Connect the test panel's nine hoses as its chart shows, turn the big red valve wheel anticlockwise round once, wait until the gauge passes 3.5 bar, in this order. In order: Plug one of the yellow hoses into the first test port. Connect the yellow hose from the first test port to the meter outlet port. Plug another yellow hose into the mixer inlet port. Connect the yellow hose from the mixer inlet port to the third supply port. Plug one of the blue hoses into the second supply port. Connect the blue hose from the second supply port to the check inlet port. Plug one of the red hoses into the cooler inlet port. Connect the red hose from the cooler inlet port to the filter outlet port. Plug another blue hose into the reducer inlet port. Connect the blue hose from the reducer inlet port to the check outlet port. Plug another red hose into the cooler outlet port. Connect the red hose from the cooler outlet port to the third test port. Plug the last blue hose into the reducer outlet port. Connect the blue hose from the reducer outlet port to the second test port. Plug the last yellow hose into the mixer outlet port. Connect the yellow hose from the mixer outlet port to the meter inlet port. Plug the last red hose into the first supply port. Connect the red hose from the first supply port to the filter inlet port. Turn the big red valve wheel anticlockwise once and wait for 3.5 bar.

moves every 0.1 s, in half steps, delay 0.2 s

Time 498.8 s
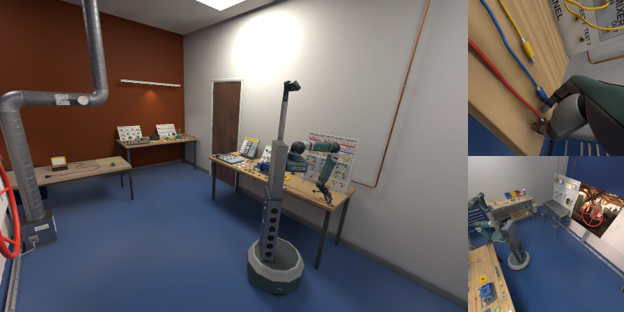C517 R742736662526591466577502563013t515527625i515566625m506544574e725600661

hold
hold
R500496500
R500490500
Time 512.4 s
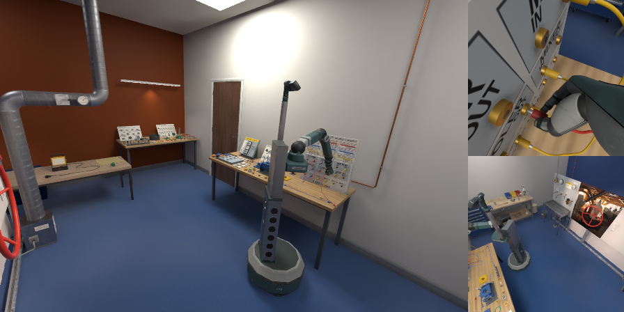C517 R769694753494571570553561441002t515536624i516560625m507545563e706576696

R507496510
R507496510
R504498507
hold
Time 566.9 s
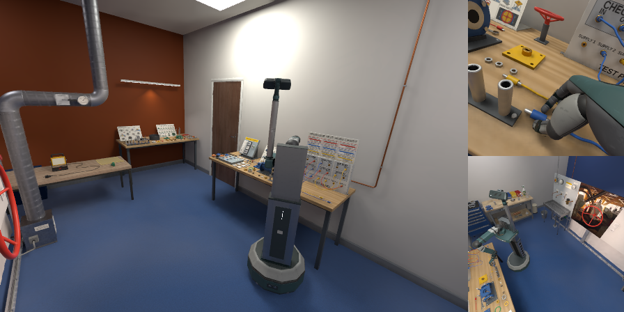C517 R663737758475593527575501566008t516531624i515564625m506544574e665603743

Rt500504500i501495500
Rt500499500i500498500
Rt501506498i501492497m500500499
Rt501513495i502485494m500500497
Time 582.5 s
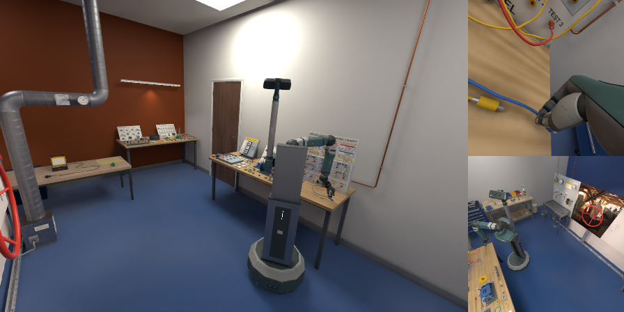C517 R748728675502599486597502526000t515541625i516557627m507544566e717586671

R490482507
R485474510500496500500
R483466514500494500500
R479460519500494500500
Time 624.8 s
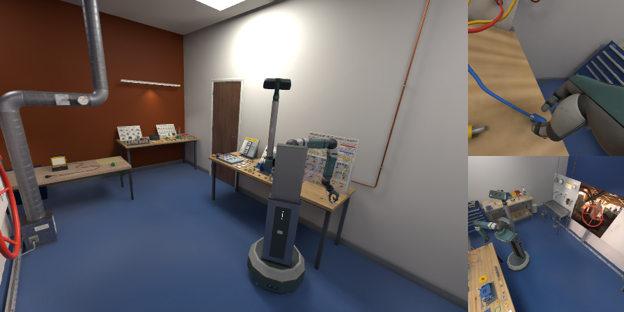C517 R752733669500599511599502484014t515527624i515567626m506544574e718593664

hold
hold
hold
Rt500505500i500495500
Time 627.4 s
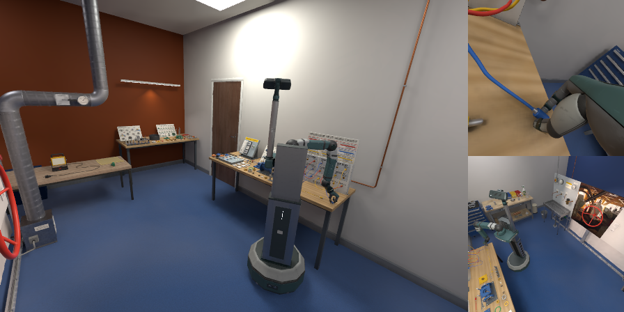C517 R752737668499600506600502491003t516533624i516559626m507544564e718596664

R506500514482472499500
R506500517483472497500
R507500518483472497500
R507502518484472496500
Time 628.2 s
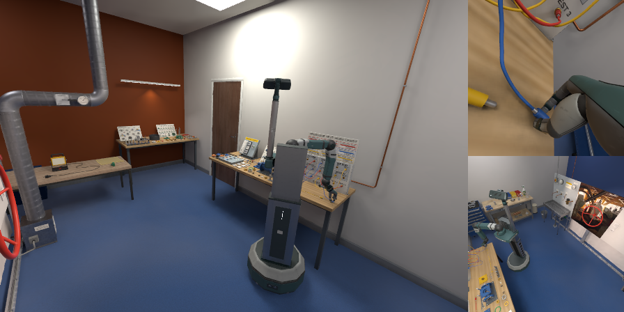C517 R755736673505598481595501531004t516533624i516559626m507545562e718596670

R506502517483474492500
R505502515483474492500
R505502515483474489500
R505502515484476488500
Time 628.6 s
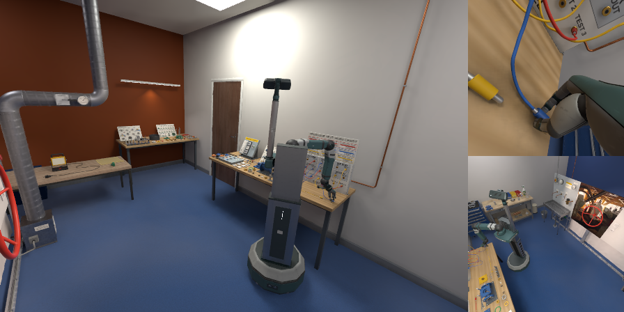C517 R756737676515594471587502550004t516533624i516559625m507545562e718597673

R503502514484478488500
R502502513486480489500
R502502510488484489500
R502502507490488490500
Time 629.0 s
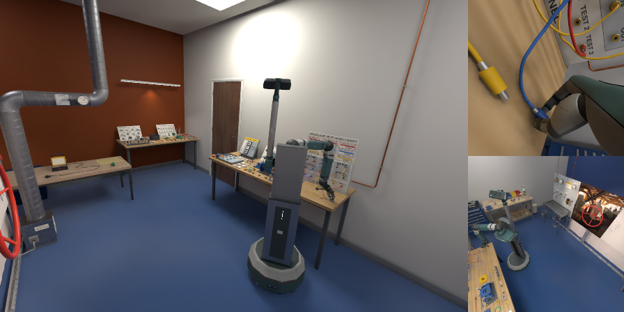C517 R758737679529588463576502565003t516534624i516559626m507545562e717600676

R501502504493492493500
R500502503497496497500
R500502503499498499500
hold
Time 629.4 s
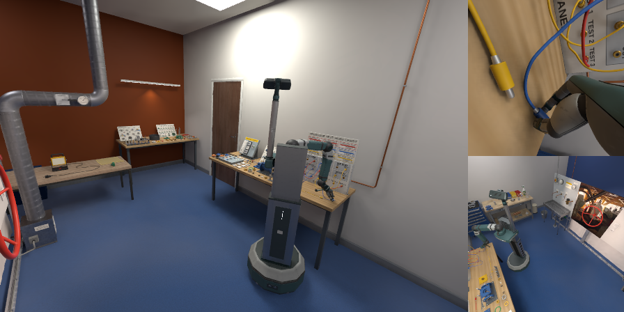C517 R759737681539583460569502572003t516534624i516559626m507545562e717602678

R500502500
hold
hold
Rt500506498i501494498
Rt500499500i500499500
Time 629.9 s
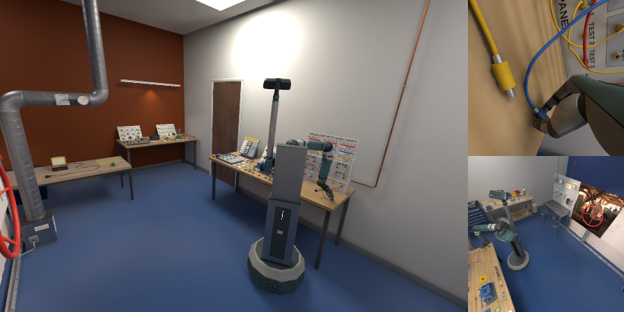C517 R759737681540582460569502573003t516534624i516559625m507545562e717603678

Rt500498500i500502500
Rt500497500i500504500
hold
hold
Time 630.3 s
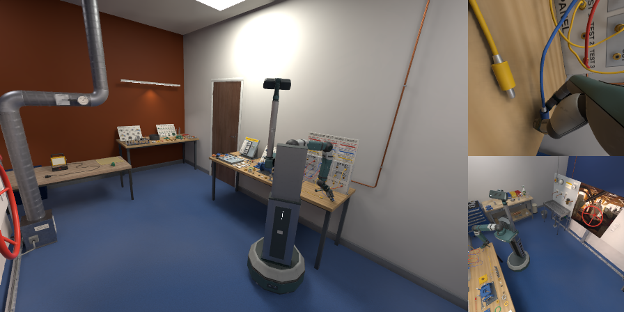C517 R759737681540582460569502573005t516532624i516558625m507545562e717603678

Ri499503501
Ri499503501
hold
Ri499503501
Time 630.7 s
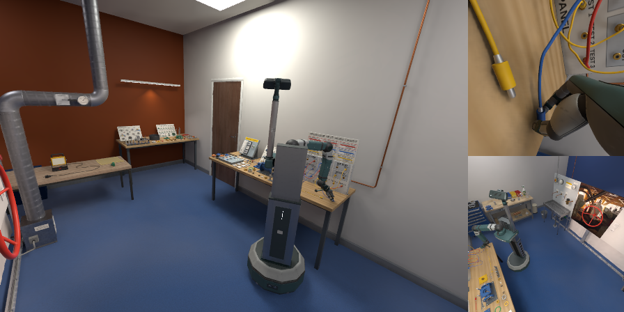C517 R758737681540582460569502573008t516530624i516560625m507545562e717603678

hold
R500502500501502501500i499503500
R501500499506506506500t500501500i499503500
R504500499510512510500
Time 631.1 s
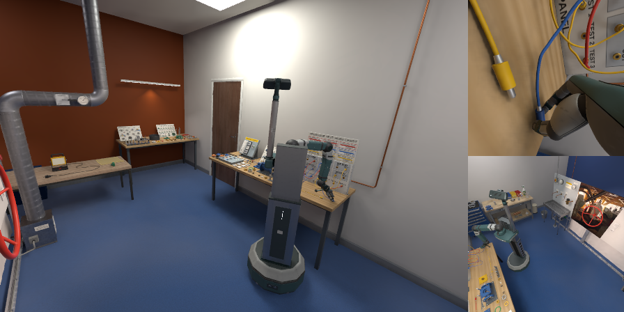C517 R758737681540582460569502573008t516530624i515561626m507545562e717603678

R506498497513516513500
R504498496516520515500t500501500
R504498496519524515500
R506498497519526512500i500501500
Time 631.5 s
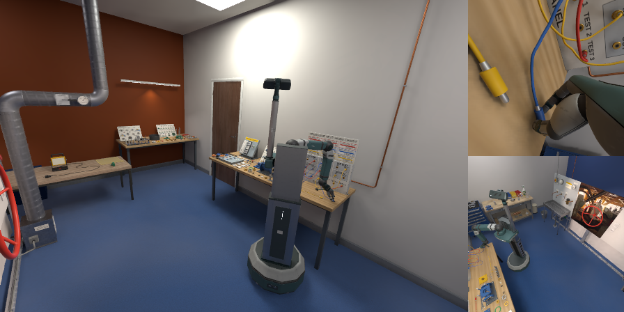C517 R759737681530588464575501566009t516531624i515563626m507545562e717601677

R506498497519526512500
R503500497519526512500i500499500
R503500497519526510500
R503500497517524508500
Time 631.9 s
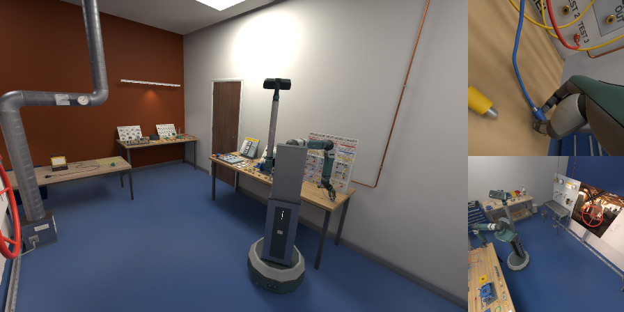C517 R759737680514595473586501550009t516531624i515564625m507545562e717598676

R501502496514522508500i500498500
R501502496511518505500
R500502497506510503500
hold
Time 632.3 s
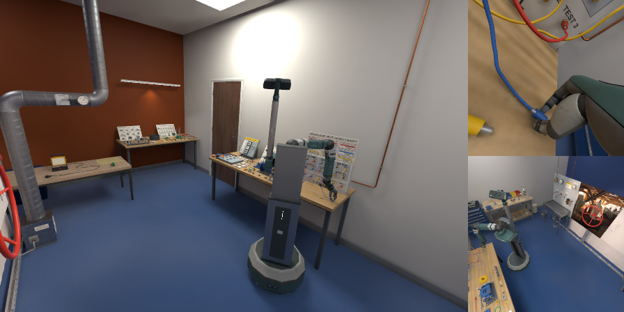C517 R759736680504599484594502533008t516531624i515563626m507545562e718596674

hold
R499502501493488496500t500496500i500504499m500498503
R496502504483476492500i500505499m500499507
R494500506481472490500m500499505
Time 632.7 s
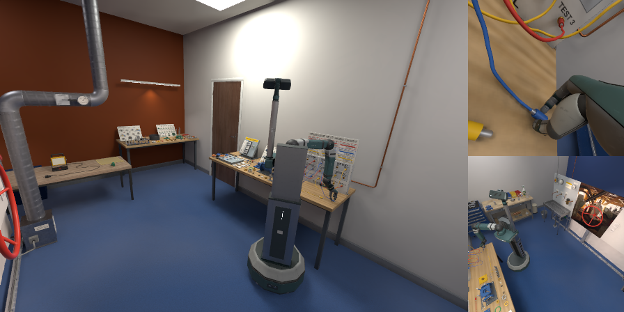C517 R759736680504599484594502533008t516531624i515563626m507545562e718596674

R496500507481472490500i500504500m500498505
R494502509481472490500i500500501m500500506
R494504509481474490500
R497502506489484495500
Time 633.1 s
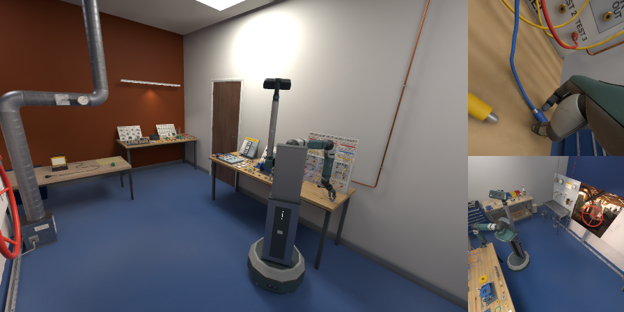C517 R759737681515595472586501552013t516527624i515568625m507542569e717597676

R499504501t499500500i500499500m499501502
hold
R500504500500500500500
hold
R499502499
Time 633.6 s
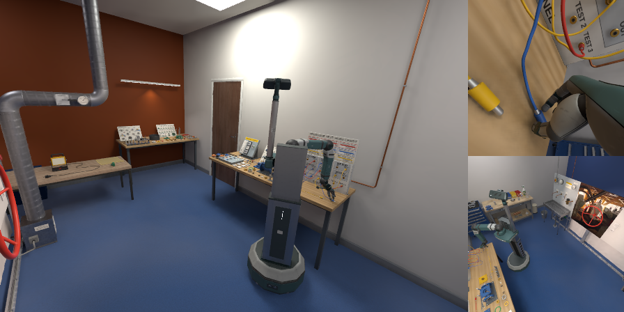C517 R758737682522592468580501560013t515527624i515567626m506544574e717599677

Rt500504500i500495500
hold
Rt500504500i500494500
Rt500504500i501493499
Ri501493499
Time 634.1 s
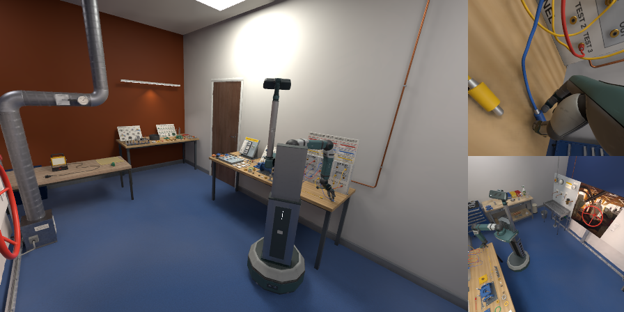C517 R759737682522592468580501560008t515531624i515564626m506544574e717599678

Rt500503500i501493499
Ri500496499
Rt501510497i502490497m500500498
Rt502517494i503483493m500500497
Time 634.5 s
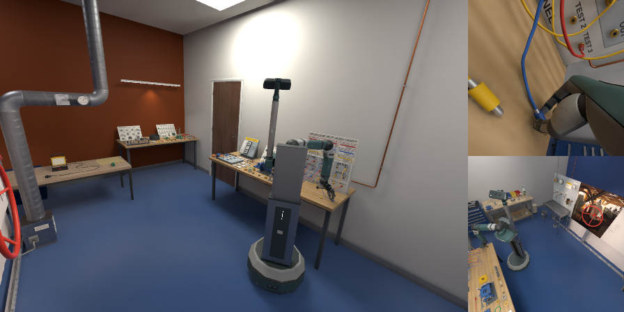C517 R759737682522592468580501560005t515532625i515560626m506544574e717599678

Rt502519493i503482493
Rt502519493i503481492m500500497
Rm500500497
Rm500500497
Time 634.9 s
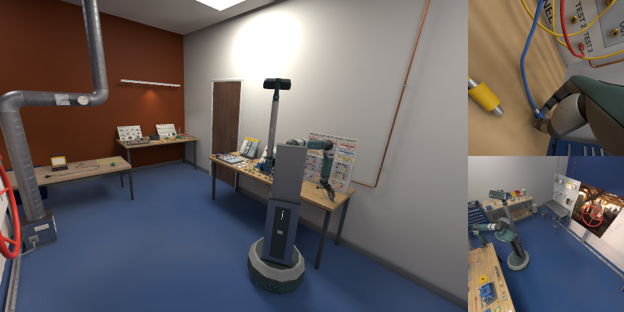C517 R758737682522592468580501560003t515534624i516559625m506544572e717599678

Rm500500497
hold
Rm500500497
R500500500
R500496500m500500497
R500492500t502515495i503484494m500500497
R500480500t501510497i502490497
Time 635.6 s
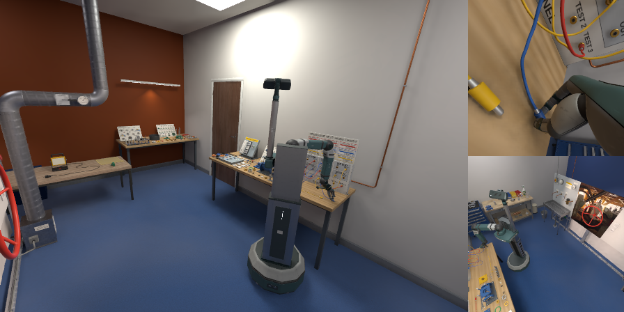C517 R758737682522592468580501560003t515534624i516559625m506544566e717599678

R500470500t501508498i501492498m500501498
R500464500
R500464500
R500478500
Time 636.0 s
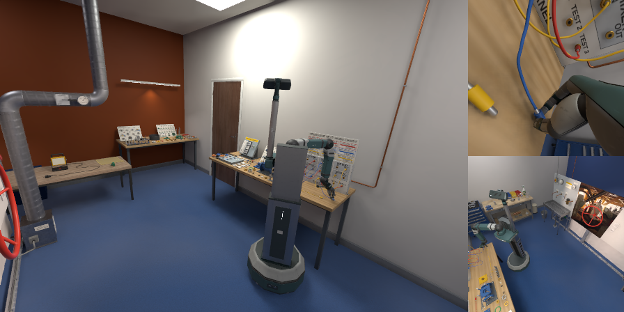C517 R758732682522592468580501560004t515533624i516559626m506545563e717592677

hold
R501500499
hold
hold
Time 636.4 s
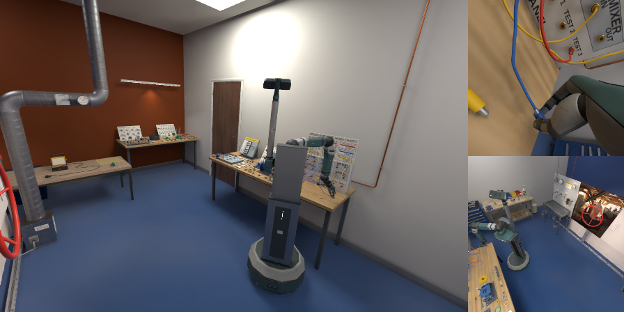C517 R758728682522592468580502560004t515533624i516559626m506546563e716590677

R499488501496494501500t502510497i502489497
R499474504492490503500t502516495i503484494
R499458507487484502500t502517494i503483493
R494448509483478503500t502519494i503482493
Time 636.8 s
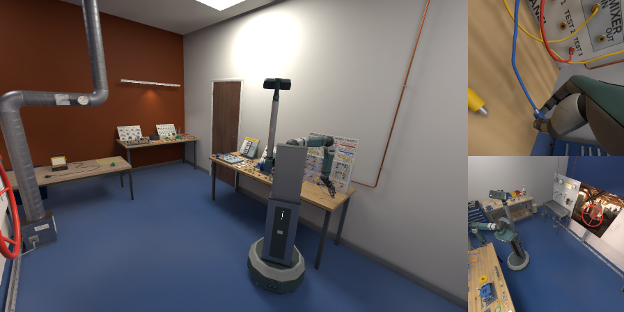C517 R758727682522592467579503561004t515533624i516559626m506546563e716589678

R495436511477470506500
R496432516475464506500t502520493i503481493
R496446521475462506500t503524491i503477490
R498464528476460507500t503522491
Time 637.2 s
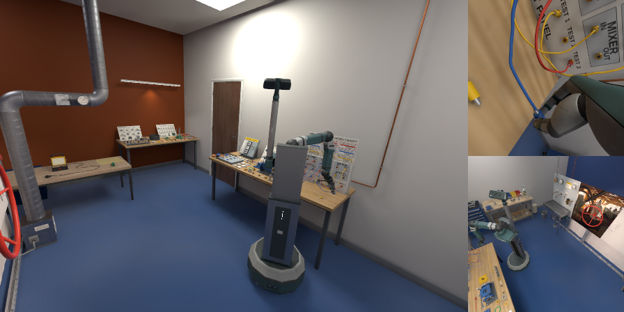C517 R758716684526588460568513572003t515534624i516559626m506545563e713577679

R498476531476460507500t503518493i502481492
R496482533477460506500t504517494
R496484533477458503500t507516494
R498486534477458503500i501482493
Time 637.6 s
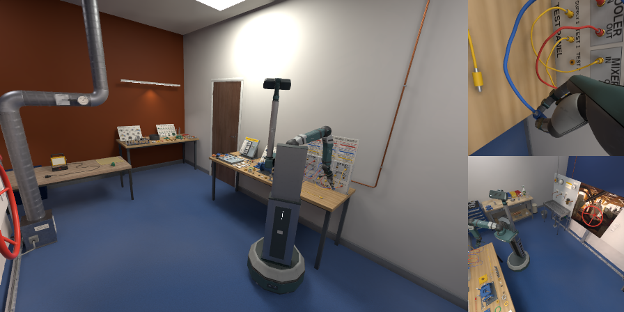C517 R757706689536581453543531585001t512536623i521558626m506545563e709567683

R498486534479458505500
R498486534479458505500
R499486533479458505500
R502490535479458505500
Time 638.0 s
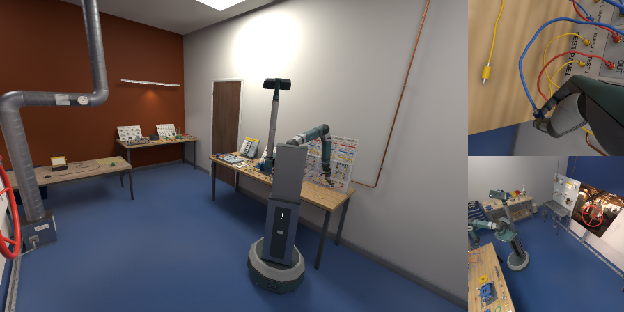C517 R757702697551573454510548587003t517534624i516559626m506545563e706564689

R511498538480458506500t502520493i504480492
R516504541482456505500t502523491i504477490
R521508542482456505500t503527489i505473488
R523512545483456503500t503530486i503469484
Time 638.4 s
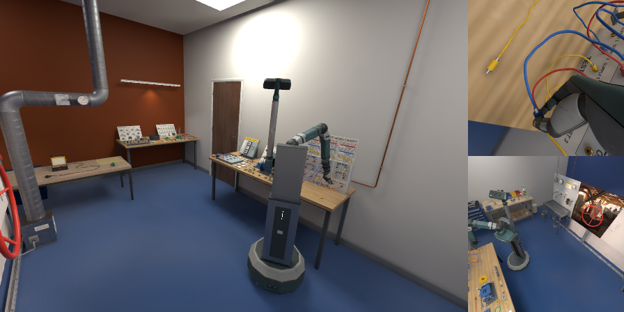C517 R758701704561569460484560579003t517534624i516559626m506545563e704564692

R525514549483456503500t505533484i504466481
R526520553485458505500t506536481i507464479
R528532563490468502500
R530544570496478501500
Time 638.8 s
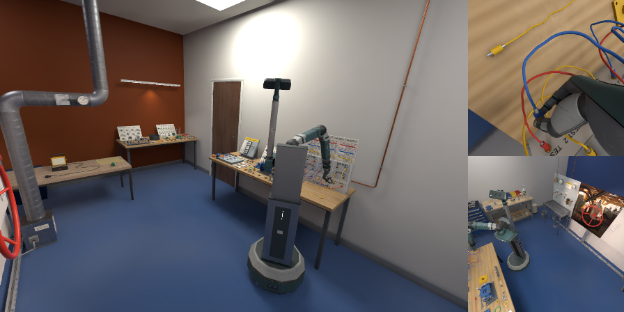C517 R764703714571566473459569560002t516535624i516558626m506545563e705569697

R534546563499488501500t505535482
R536544552500494500500t504536482i508462479
R536534538
R532526528501498499500
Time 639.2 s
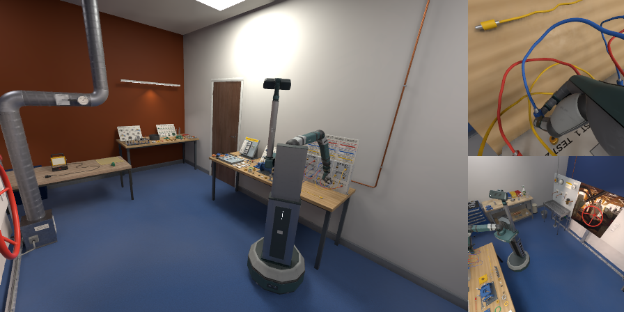C517 R771712728573566483448571547001t516536624i516558626m506545563e706582704

R522516518
R513508510
R504504504t504534483i507465480
Rt503527489i506471486m500500499
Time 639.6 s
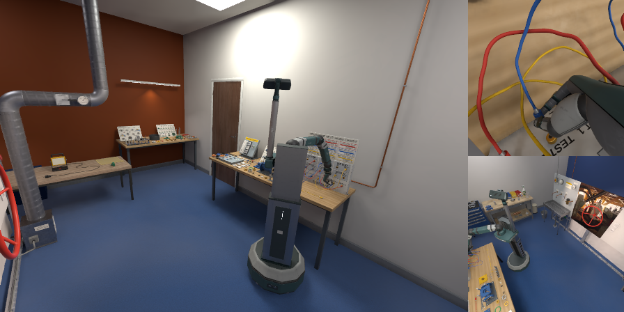C517 R778718735574566484447571547002t516535624i516558626m506545563e707593706

Rt502520493i504478491m500500498
Rt501518494i503480492m500500499
R501498501
R504498504t502519493i504481492m500500501
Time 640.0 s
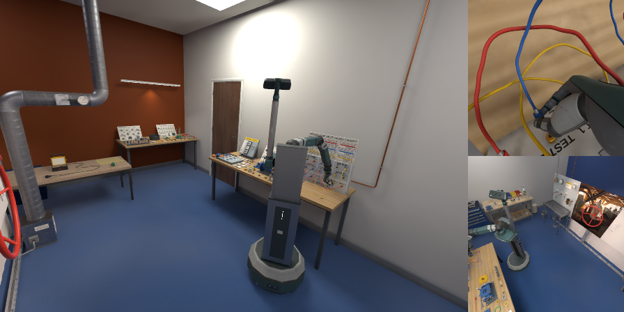C517 R778718735574565484447571547003t515534624i516558626m506546561e707595706

R506498506
R507498507
R507498507
R507500507
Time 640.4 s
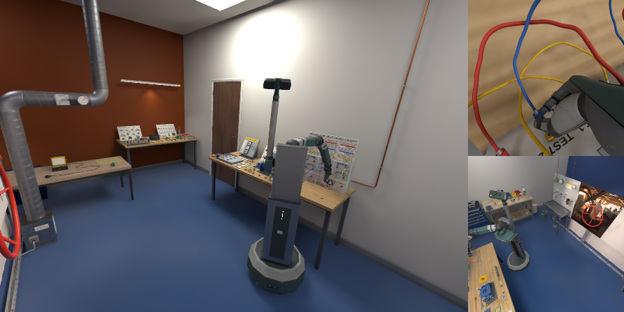C517 R779718736574565484447571547003t515534624i518558626m506546562e707595706

R509500508t505519493
R509500508
R507500507
R506500506501502499500t507519493
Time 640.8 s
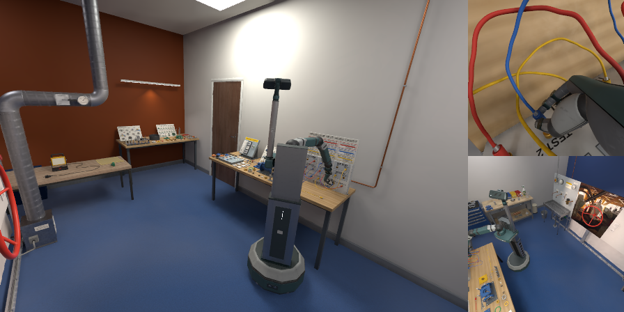C517 R781718738574565484447571547002t513535624i520558626m506546562e707597706

R504500504
R503500503500500500500
Rt506520493i500480492
Rt506524491i500476490
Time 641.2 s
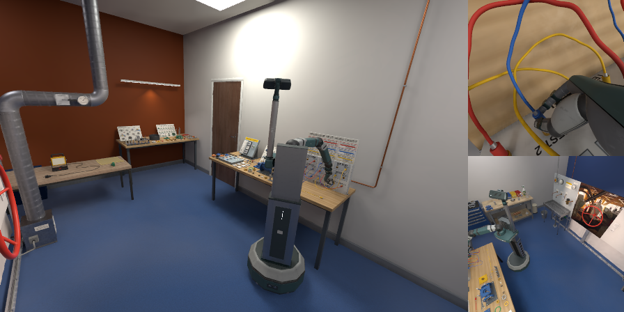C517 R782718739574565484448571548002t515535624i520558626m506546562e707598707

Rt507527488i501473487
Rt507531485i502468483
Rt508534483i504465480
Ri506465481
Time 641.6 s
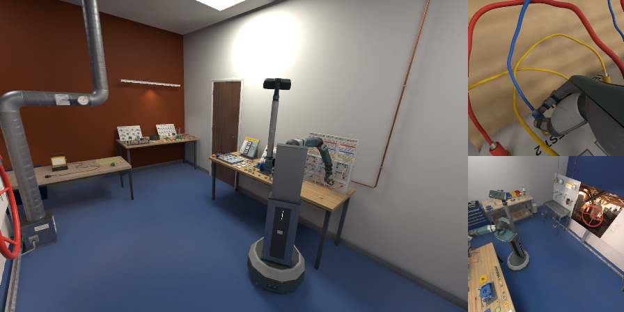C517 R782718739574565484448571547002t515535624i519559626m506546562e707599707

Rt500524488i504476486
Ri505475485
Rt495498503i500501502m500498512
Rt496499502i499501502
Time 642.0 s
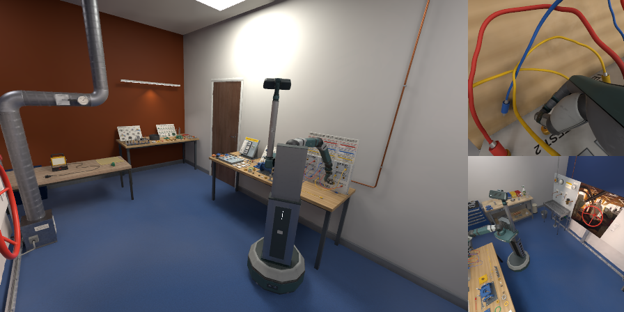C517 R783718739574565484448571548000t519543622i517551624m506546562e707599707

Rt497500502i499499501
R500500500t500510497i502490496m500500502
R501500501t502525489i505475488m500500497
Rt502525489i505475488
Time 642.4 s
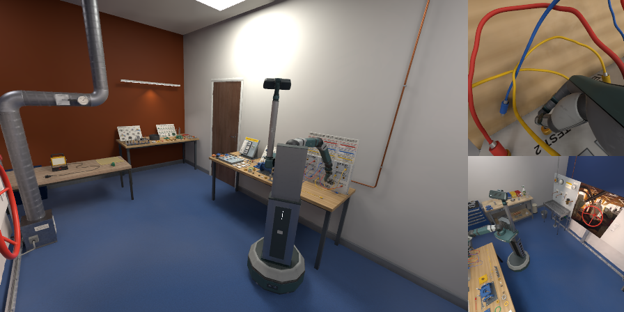C517 R783718739574565484448571548000t516540625i516553626m506543573e707599707

Rt501517493i503484493m500500497
Rt501507497i502492497m500500497
Rt501501499i501498499m500500497
Rm500500497
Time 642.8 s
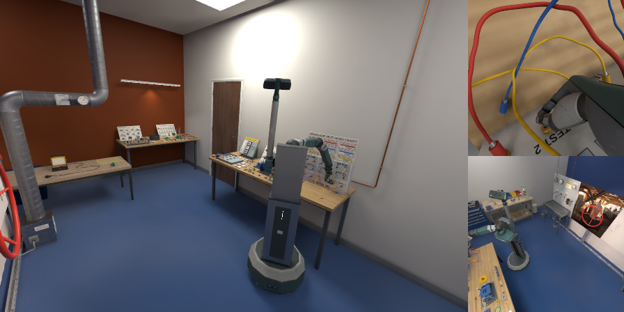C517 R783718739574565484448571548000t515543624i517551625m506543571e707599707

Rm500500497
Rm500501499
hold
R494498494t500500499i500499500m500500502
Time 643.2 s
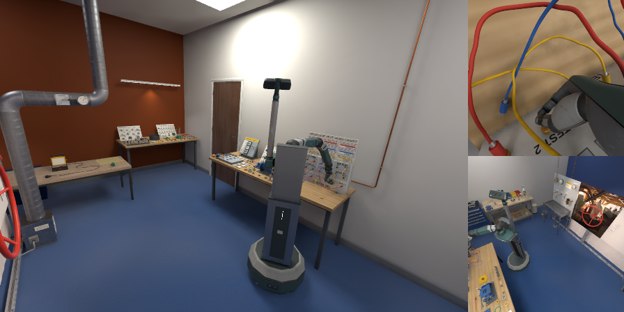C517 R783718739574565484448571548000t515541624i517552625m506544566e707599707

R483492486t499493500i499507501m500499504
R471486478500502500500t499486500i498515501m500500506
R464482471501504501500t500486500i499515500m500500506
R461480468502514507500t500490500i499511499m500500503
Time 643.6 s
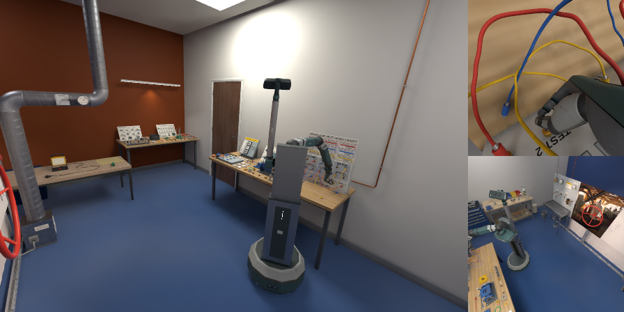C517 R780717737574565484448571548000t515537624i517555626m506543569e707596706

R463478470500526514500m500500502
R468478472499532518500t500499500i499502500
R476480476498536520500
R478482479498538520500
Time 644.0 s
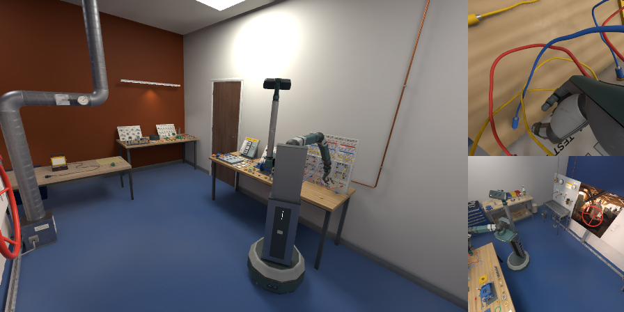C517 R772713730567570475450567555015t515526624i516568625m506544574e706586705

R481480482497536517500
R483484483497532514500
R486486483496528513500t500501501
R490490487497522511500
